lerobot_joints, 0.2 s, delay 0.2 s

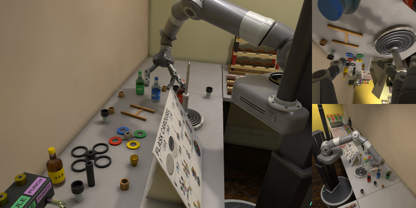R joints -41 67 -45 77 28 113 70, 567 262 160, -48 38 -79, -60 -80 -2, 89, tips 0 -64 176, 30 125 157, 0 48 178, -30 125 157. Torso joints 839. Base. Camera -481 758 660, 80 -37 -47, -40 -91 3
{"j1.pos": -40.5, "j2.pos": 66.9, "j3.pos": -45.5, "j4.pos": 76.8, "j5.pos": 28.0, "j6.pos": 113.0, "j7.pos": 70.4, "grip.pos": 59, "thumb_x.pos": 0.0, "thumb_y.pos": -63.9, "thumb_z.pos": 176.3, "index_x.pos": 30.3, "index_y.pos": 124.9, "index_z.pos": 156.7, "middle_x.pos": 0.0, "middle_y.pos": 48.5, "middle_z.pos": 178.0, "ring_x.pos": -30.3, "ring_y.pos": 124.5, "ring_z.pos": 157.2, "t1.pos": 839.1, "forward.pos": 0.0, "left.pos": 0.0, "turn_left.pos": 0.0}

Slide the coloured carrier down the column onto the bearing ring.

{"j1.pos": -55.2, "j2.pos": 70.2, "j3.pos": -50.5, "j4.pos": 77.8, "j5.pos": 41.4, "j6.pos": 100.9, "j7.pos": 85.6, "grip.pos": 42, "thumb_x.pos": 0.0, "thumb_y.pos": -49.2, "thumb_z.pos": 176.3, "index_x.pos": 30.3, "index_y.pos": 124.6, "index_z.pos": 157.0, "middle_x.pos": 0.0, "middle_y.pos": 37.5, "middle_z.pos": 178.0, "ring_x.pos": -30.3, "ring_y.pos": 124.9, "ring_z.pos": 157.0, "t1.pos": 839.3, "forward.pos": 0.1, "left.pos": 0.0, "turn_left.pos": 0.0}
